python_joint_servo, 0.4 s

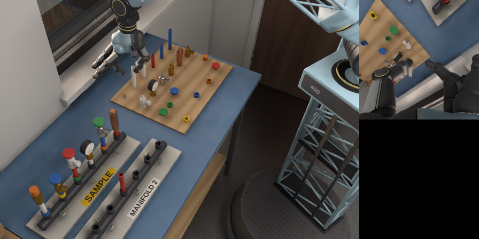R joints 40 49 -17 88 21 44 -47, 540 -591 223, 5 -1 -100, 94 -34 5, 30, tips 0 -27 175, 30 124 157, 0 26 178, -30 122 159. Torso joints 710. Base. Camera 1024 362 1154, -40 -52 -75, -81 59 2
arm.servo_j([0.697, 0.847, -0.305, 1.541, 0.373, 0.770, -0.814])
arm.gripper.move(0.030)
arm.move_thumb(0.000, -0.027, 0.175)
arm.move_index(0.030, 0.124, 0.157)
arm.move_middle(0.000, 0.026, 0.178)
arm.move_ring(-0.030, 0.122, 0.159)
torso.move(0.710)
base.move(0.000, 0.000, 0.000)

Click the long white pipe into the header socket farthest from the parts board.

arm.servo_j([0.830, 0.921, -0.286, 1.440, 0.369, 0.793, -0.908])
arm.move_thumb(0.000, -0.028, 0.175)
arm.move_ring(-0.030, 0.125, 0.156)
